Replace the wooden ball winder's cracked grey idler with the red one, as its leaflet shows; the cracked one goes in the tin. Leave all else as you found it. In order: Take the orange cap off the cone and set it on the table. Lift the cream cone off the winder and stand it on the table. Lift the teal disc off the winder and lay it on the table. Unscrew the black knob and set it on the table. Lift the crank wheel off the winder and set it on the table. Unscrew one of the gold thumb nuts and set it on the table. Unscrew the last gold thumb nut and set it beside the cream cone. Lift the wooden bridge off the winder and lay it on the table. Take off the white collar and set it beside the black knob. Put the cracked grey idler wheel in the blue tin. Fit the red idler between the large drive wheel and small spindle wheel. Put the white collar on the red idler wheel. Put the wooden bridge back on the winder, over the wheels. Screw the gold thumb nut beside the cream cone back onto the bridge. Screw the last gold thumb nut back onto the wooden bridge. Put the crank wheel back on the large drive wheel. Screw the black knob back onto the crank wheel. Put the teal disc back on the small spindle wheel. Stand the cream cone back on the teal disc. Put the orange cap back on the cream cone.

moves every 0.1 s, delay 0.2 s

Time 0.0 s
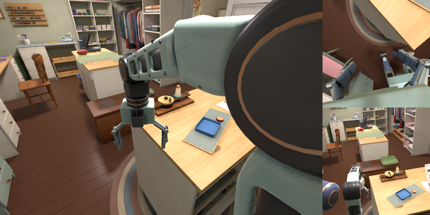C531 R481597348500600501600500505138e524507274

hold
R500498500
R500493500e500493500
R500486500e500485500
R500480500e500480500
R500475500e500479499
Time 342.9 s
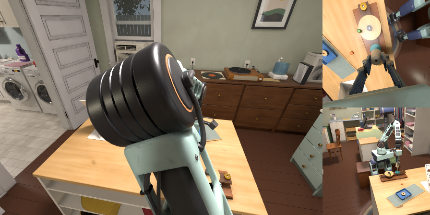C531 R526621366500600500484500401034e494519290

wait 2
R500501501
R500503503
R500504503
R500504501
R500504500
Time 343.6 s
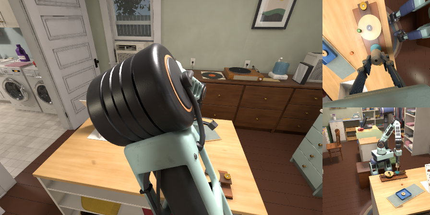C531 R525622367500600500484500401034e494520291

R500505500
R500504500
R500502500
hold
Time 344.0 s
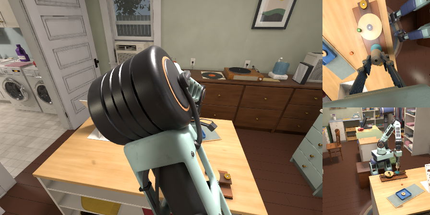C531 R525624367500600501484501401034e494521292

hold
hold
R500508500
R500518500
R500526500
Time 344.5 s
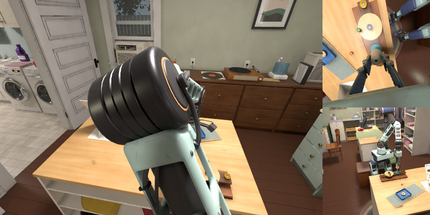C531 R525625367500600501484501401034e493521293

R500529500
R500524500
R501517500
R501509500
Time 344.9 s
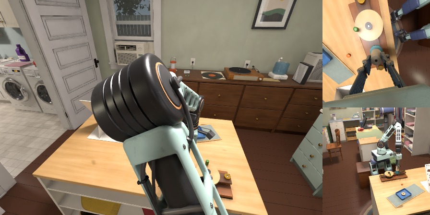C531 R525635367500600500484500401034e492524297

R500505500
R500503500
R500502500
hold
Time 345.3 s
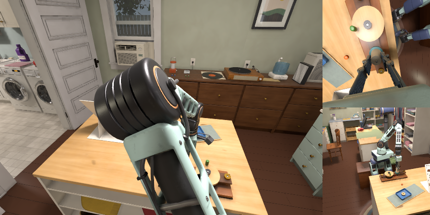C531 R525640367500600501484501401034e491525299

hold
R501501500500500500522
hold
R500500500
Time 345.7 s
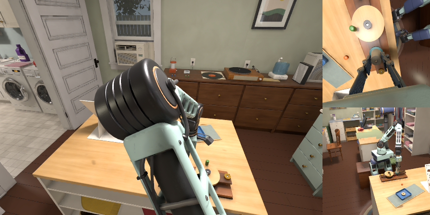C531 R525641367500600501484501401034e491525300

hold
hold
hold
hold
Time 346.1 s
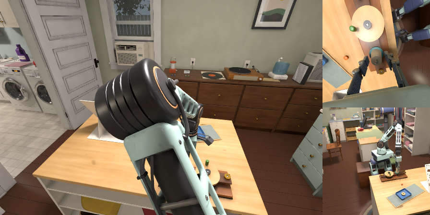C531 R525641367500600501484501401056e491525300

hold
R500492500
R500483500e500497493
R500472500
R500466502499501500484
R501470507499503500500
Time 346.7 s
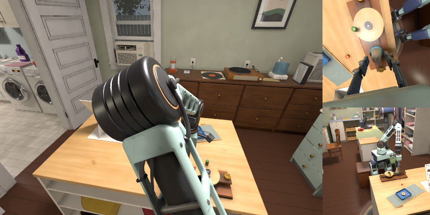C531 R526636367500600501484501401056e492524298

R503481515499505500500
R505498527500510500500
R507512538500514500500
R508522543500515500500
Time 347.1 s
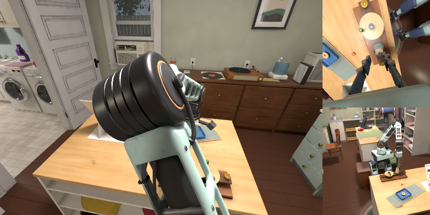C531 R526624372500600500478500402040e493522296

R508528543500516500500
R508532540501515500500
R508535539501515500500e502538538
R507536536501514500500
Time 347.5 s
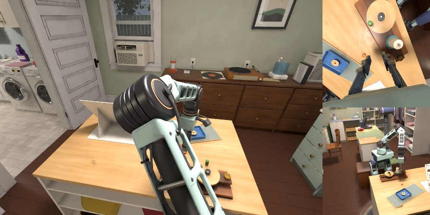C531 R529634390500600499456499410040e492535314

R506536532501512500500
R504531523502508500500
R503524514502505500500
R501515506
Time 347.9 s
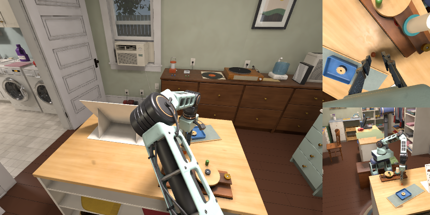C531 R532652405500600498439499421040e495555331

R500510502
R500506500501500500500
R500504500
hold
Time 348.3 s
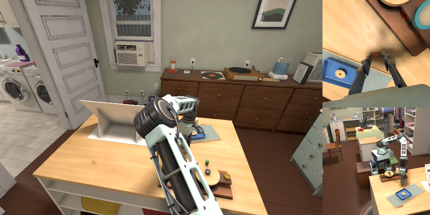C531 R533657407500600500437500422040e495558333

hold
hold
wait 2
R499506501
R499511501
